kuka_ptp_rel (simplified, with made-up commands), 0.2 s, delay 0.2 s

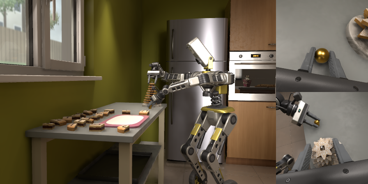R joints 94 86 -70 118 -74 69 -6, 428 -290 1031, 51 43 -74, 65 -76 0, 49. L joints 89 5 -108 65 -56 27 -35, 548 -151 846, 20 -74 -64, -97 -26 0, 31. Torso joints 316. Base. Camera 1834 1616 1072, -55 -83 -5, -83 55 1

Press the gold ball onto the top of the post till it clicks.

R: GRIP(60.0)
L: GRIP(27.8)
